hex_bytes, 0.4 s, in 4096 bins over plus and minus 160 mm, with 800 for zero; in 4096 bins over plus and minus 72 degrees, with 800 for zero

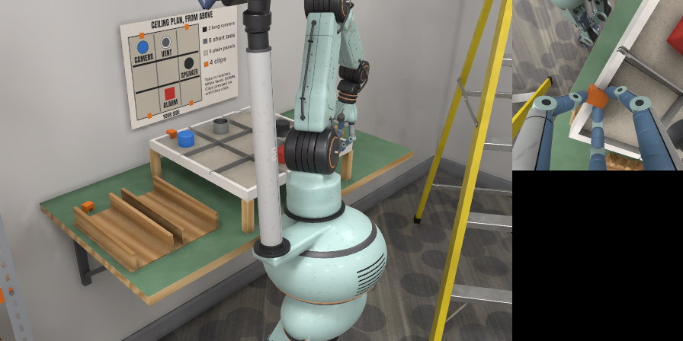R 263 744 1588, -17 98 -10, -70 -5 71, 24, tips 0 -24 145, 23 9 150, -10 6 145. Base. Camera 891, 0 47 88, 100 0 0

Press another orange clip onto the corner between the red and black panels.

81880E7A5800800800CE38008017F37F780D7FC80C7FB7EA800800800
